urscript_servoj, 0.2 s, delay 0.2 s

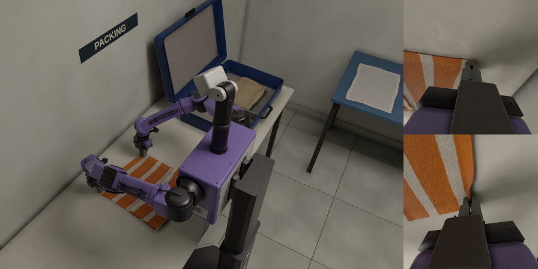R joints 74 32 76 70 -72 -73 -23, 562 -183 16, 0 6 -100, 99 -12 0, 8. L joints 88 6 38 49 -30 -59 127, 604 121 16, -1 -9 -100, 100 -8 0, 4. Torso joints 833. Base. Camera -319 884 1535, 32 -64 -70, -87 -49 5
servoj([1.2962, 0.5534, 1.3189, 1.2289, -1.2649, -1.2695, -0.3950]) # right
rq_move(234) # right
servoj([1.5311, 0.1010, 0.6676, 0.8472, -0.5177, -1.0216, 2.2212]) # left
rq_move(243) # left
set_torso([0.833])
set_base([0.000, 0.000, 0.0000])

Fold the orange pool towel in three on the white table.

servoj([1.3004, 0.5573, 1.3168, 1.2352, -1.2640, -1.2694, -0.3935]) # right
rq_move(233) # right
servoj([1.5386, 0.1042, 0.6674, 0.8545, -0.5148, -1.0228, 2.2193]) # left
rq_move(248) # left
set_base([0.000, 0.000, 0.0001])
